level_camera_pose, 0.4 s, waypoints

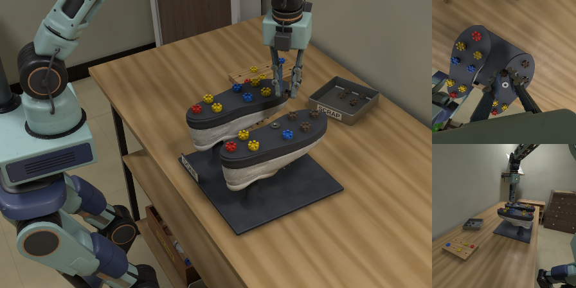R 118 783 1200, 1 100 5, 95 0 -31, 22. Base. Camera 1044, -3 62 79, 100 6 0
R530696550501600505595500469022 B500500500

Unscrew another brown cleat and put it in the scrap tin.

R547700581506599513589500455000
